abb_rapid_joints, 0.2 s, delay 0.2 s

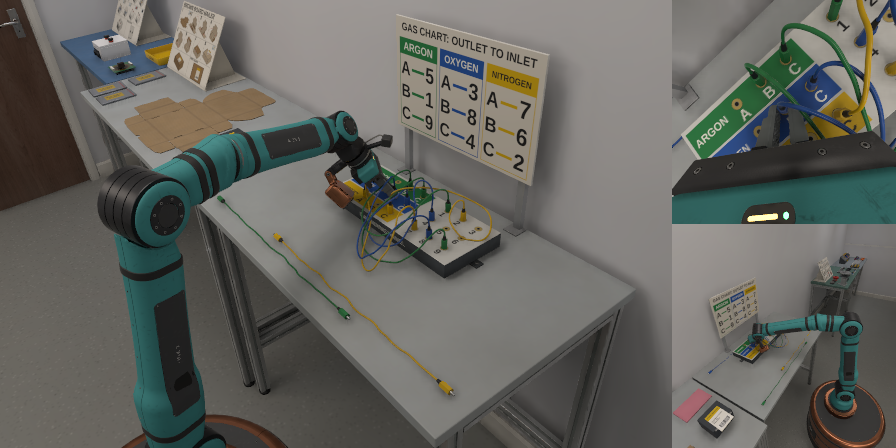R joints -21 5 101 -32 55 -116, 766 168 939, 50 -27 -82, -48 -88 0, 13. Base. Camera 20 -823 1717, 41 71 -57, 83 -55 -8
MoveAbsJ [-21.1,4.6,100.9,-32.2,54.7,-116.1], vmax, fine, tool0;
g_MoveTo 13.3;
Set_base [0.0,0.0,0.0];

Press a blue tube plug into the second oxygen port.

MoveAbsJ [-21.2,4.6,100.8,-32.2,54.9,-116.1], vmax, fine, tool0;
g_MoveTo 30.4;
